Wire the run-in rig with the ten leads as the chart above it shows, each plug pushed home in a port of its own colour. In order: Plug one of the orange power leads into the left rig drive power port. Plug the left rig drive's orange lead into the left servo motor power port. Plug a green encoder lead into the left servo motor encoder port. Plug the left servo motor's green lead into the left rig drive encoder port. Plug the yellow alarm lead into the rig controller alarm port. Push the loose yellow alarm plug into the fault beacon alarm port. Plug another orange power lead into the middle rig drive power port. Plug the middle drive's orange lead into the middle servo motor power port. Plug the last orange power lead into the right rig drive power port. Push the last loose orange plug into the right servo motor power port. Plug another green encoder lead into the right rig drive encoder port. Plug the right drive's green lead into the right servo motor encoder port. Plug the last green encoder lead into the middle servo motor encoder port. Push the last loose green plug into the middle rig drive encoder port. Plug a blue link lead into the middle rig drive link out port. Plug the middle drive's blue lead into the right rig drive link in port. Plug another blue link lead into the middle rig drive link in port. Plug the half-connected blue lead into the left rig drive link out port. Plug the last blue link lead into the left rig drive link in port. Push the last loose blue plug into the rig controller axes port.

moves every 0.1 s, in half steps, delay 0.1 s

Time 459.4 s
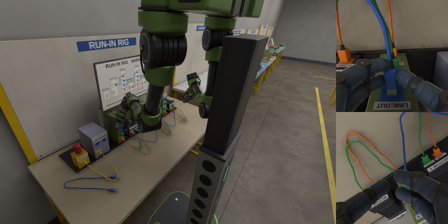C530 R543650558462591518415474454006t500488646i512511646m488511647e565614457 L429675482494600508430501429009t500513644i512487646m488487646e482609414

hold
hold
L492494503
L492492503
L488492507
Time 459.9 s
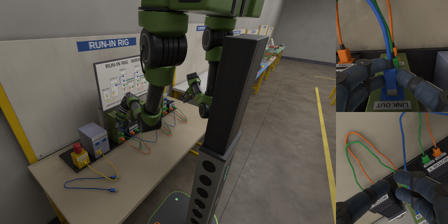C530 R543650558462591518415474454006t500488646i512511646m488511647e565614457 L429675483494600508430501429009t500513644i512487646m488487646e482609414

L486494511
L482494513
L481496514
hold
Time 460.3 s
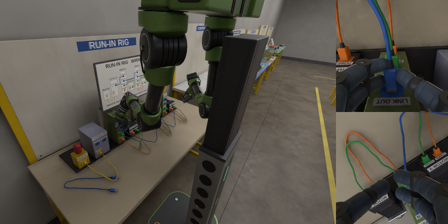C530 R543650558462591518415474454006t500488646i512511646m488511647e565614457 L428674483495600507429501429009t500513644i512487646m488486647e481609415

hold
L492498506
L498496501
L503496498
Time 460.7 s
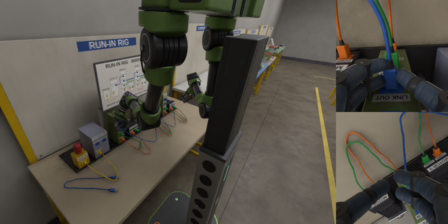C530 R543650558462591518415474454006t500488646i512511646m488511647e565614457 L427674484494600507429501429009t500513644i512487646m488486647e481609416

L506498495
hold
hold
hold
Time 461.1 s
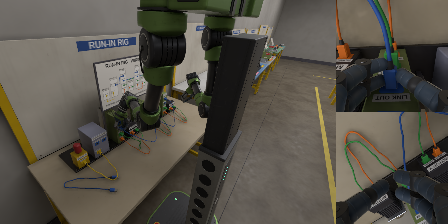C530 R542651558462591518415474454006t500488646i512511646m488511647e565614457 L427674484494600508430501429009t500513644i512487646m488486647e481609415

hold
L502498499t500488495i500510496m500511495
L500496500t500496498i500503498m500504497
Lt500505501i500495501m500496500
Lt500508501i500493501m500493500
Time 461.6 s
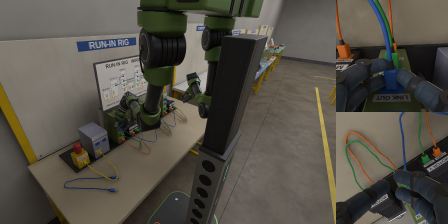C530 R542650558462591518415474454006t500488646i512511646m488511647e565614457 L427674484494600508430501429010t500514644i512487645m488486646e481609415

L499498498t500509501i500492501m500493500
Lt500506501i500495501m500496500
Lt500502500i500498500
hold
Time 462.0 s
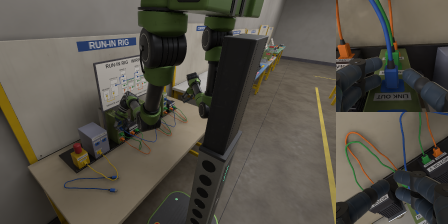C530 R543651558462591518415474454006t500488646i512511646m488511647e565614457 L427674484494599508430501429026t500522645i512479647m488480646e481609415

L502496496t500499500
L510484493
L517470485
L528460474504494502500
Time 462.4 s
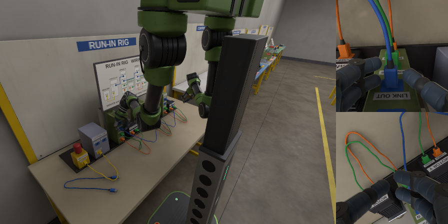C530 R543651558462591518415474454006t500488646i512511646m488511647e565614457 L428672483494599508430501429025t500522645i512479646m488480646e482609414

L532460462507484502500
L521480447513460501500
L499502438517436500500
L481522430522418496500
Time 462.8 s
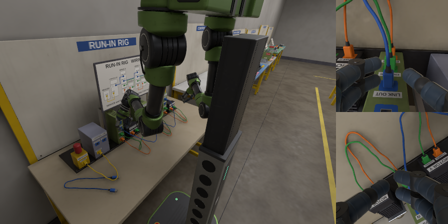C530 R543650558462591518415474454006t500488646i512511646m488511647e565614457 L431668477491599512442505419025t500521645i512479646m488480646e485612407

L471530427524408495500
L470534425527406493500
L470534425530406493500
L471536424531406492500
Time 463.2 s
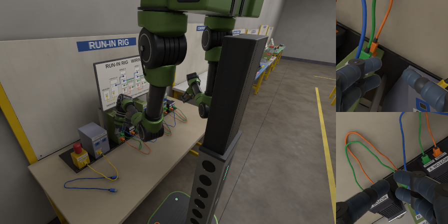C530 R542651558462591518415474454006t500488646i512511646m488511647e565614457 L426673466486597521488519403025t500521645i512479646m488480646e485613400

L471534424532406489500
L473534423534406485500
L471534424534408482500
L470534425535408480500
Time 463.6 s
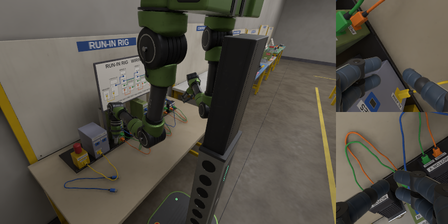C530 R543650558462591518415474454006t500488646i512511646m488511647e565614457 L422679455480594529537535414025t500521645i512479646m488480646e488615393

L470534425532410476500
L473534423530410473500
L479532421527410470500
L487528418522410466500
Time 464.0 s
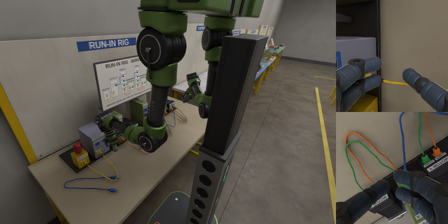C530 R542650558462591518415474454006t500488646i512511646m488511647e565614457 L417684443477591534577538449025t500521645i512479646m488480646e489615389

L494522418520410463500
L502518419513410461500
L511512417509410458500
L521508420504410458500
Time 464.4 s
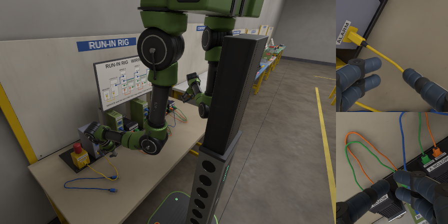C530 R542650558462591518415474454006t500488646i512511646m488511647e565614457 L416688431480593531597523496025t500521645i512479646m488480646e491615386

L526504421501410457500
L529502424496410458500
L530500423492410459500
L531500425489410461500
